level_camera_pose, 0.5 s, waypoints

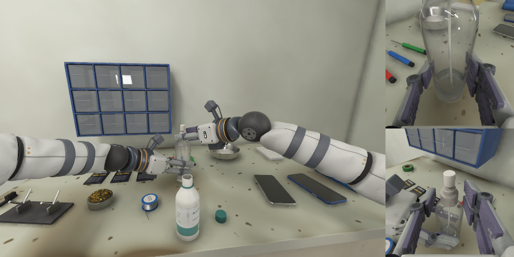R -24 140 493, -70 28 66, 68 0 73, 43. L -33 249 501, 72 37 58, 62 0 -78, 48. Camera 308, 0 23 97, 100 0 0
R494535373430528566568500573043 L492562375572537558562500422048

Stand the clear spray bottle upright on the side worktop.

R495532371434539564568497573043 L492559374571535560562507422041
